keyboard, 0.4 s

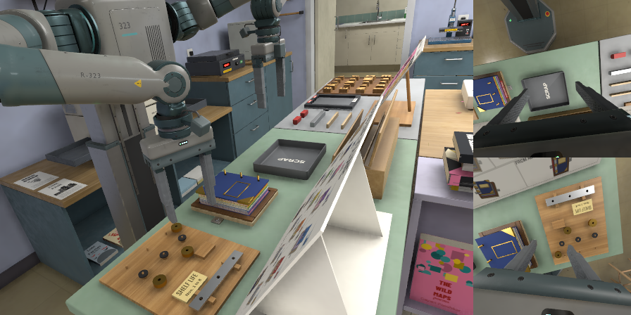R -133 345 520, 0 100 1, -83 0 -56, 80. L 83 240 920, 0 100 1, 55 -1 84, 121. Camera 431, -5 42 90, 99 11 0

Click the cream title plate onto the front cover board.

R> d2 f6 s86 q14
